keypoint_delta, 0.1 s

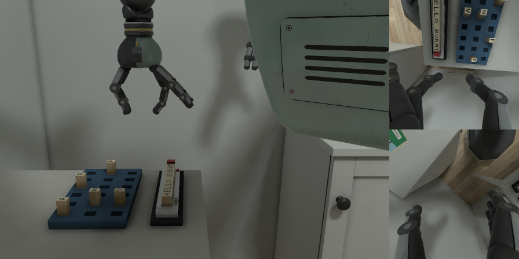R 203 79 961, 0 100 0, -62 0 -79, 126, tips 0 -75 145, 23 74 147, 0 74 147, -23 74 147. L -113 157 727, 1 100 0, -100 1 -2, 46, tips 0 33 145, 23 -102 129, 0 -31 147, -23 -103 129. Base. Camera 325, 0 27 96, 100 -1 0

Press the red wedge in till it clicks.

R500500500 L499500501503500499494500499t500499500i500500500m500501500r500500500
